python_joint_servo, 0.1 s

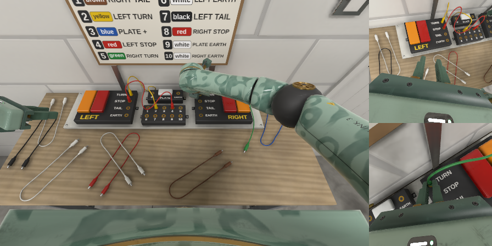R joints 69 4 -91 57 59 -83 111, 613 -65 73, 52 -21 -82, -35 -94 2, 11. L joints 56 100 -74 127 87 -38 18, 391 396 215, 55 -25 -79, -42 -91 0, 26. Torso joints 431. Base. Head 0 57. Camera 107 0 605, 54 0 -84, 0 -100 0
right.servo_j([1.202, 0.067, -1.597, 0.989, 1.026, -1.451, 1.938])
right.gripper.move(0.011)
left.servo_j([0.984, 1.741, -1.294, 2.209, 1.511, -0.662, 0.307])
left.gripper.move(0.026)
torso.move(0.431)
base.move(0.000, 0.000, 0.000)
head.move(0.002, 1.000)

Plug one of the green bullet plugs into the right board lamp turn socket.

right.servo_j([1.186, 0.050, -1.602, 0.946, 1.004, -1.413, 1.920])
right.gripper.move(0.000)
left.servo_j([0.984, 1.738, -1.293, 2.208, 1.512, -0.664, 0.308])
